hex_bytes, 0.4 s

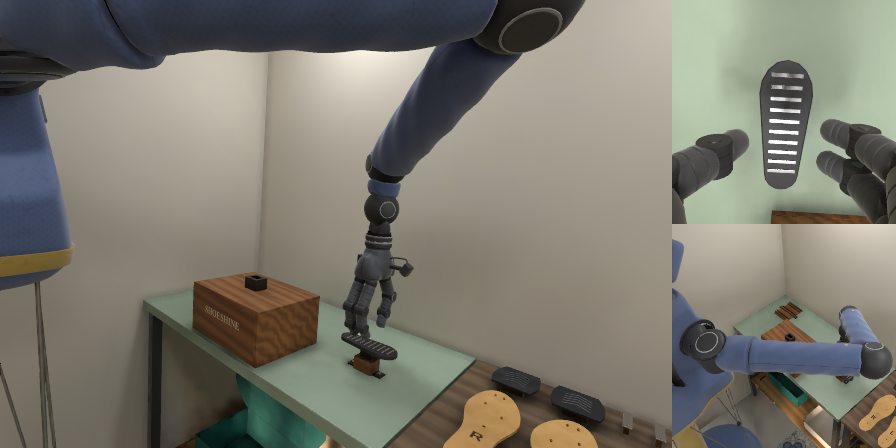R 103 309 772, 0 100 0, -65 0 -76, 60, tips 0 -42 176, 15 40 178, -15 40 178. Base. Camera 421, 1 11 99, 100 -7 0

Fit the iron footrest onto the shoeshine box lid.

8068058A88008008009BD800800800800800800800800800800800800
